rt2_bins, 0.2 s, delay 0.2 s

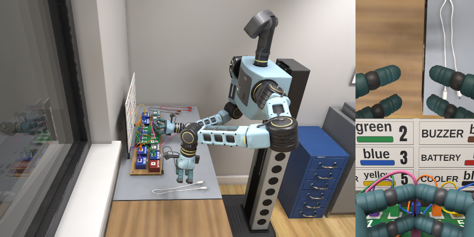R 576 -106 104, 99 0 12, 0 -100 1, 0, tips 19 -4 109, 19 7 109, -19 6 108, -19 -6 108. L 434 380 135, 12 0 -99, 0 -100 0, 27, tips 19 22 109, 19 -21 109, -19 -22 109, -19 21 109. Base. Camera 524 1174 854, -7 -87 -48, -100 6 4

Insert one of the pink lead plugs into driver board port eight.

0 127 128 126 128 128 128 255 128 130 126 128 126 125 128 126 126 128 130 126 128 128 128 128 128 128 194 128 128 128 128 128 128 128 128 128 128 128 128 128 128 128
